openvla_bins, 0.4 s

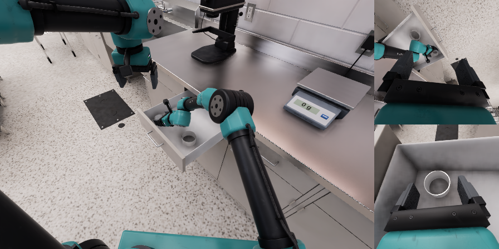R -153 -40 999, -68 -6 73, 63 -57 53, 85. L -155 -136 528, 0 68 74, -100 -5 5, 94. Camera 762, 0 -68 -74

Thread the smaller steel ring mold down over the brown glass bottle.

115 132 147 128 128 128 231 128 128 128 128 128 128 255
